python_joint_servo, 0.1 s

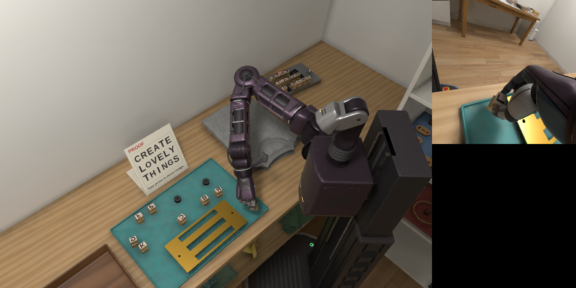R joints 101 48 -120 138 99 -34 -6, 264 -33 72, -27 1 -96, 3 100 0, 11, tips 12 23 105, 13 55 105, 6 36 57, -8 33 52, -18 33 47. Torso joints 594. Base. Camera 384 696 1246, 1 -65 -76, -100 -3 1
arm.servo_j([1.768, 0.830, -2.094, 2.411, 1.731, -0.585, -0.103])
arm.gripper.move(0.011)
arm.move_thumb(0.012, 0.023, 0.105)
arm.move_index(0.013, 0.055, 0.105)
arm.move_middle(0.006, 0.036, 0.057)
arm.move_ring(-0.008, 0.033, 0.052)
arm.move_little(-0.018, 0.033, 0.047)
torso.move(0.594)
base.move(0.000, 0.000, 0.000)

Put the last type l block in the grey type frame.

arm.servo_j([1.808, 0.837, -2.083, 2.400, 1.794, -0.594, -0.114])
arm.gripper.move(0.000)
arm.move_thumb(0.014, 0.028, 0.103)
arm.move_index(0.014, 0.050, 0.104)
arm.move_middle(0.006, 0.037, 0.057)
arm.move_ring(-0.009, 0.033, 0.051)
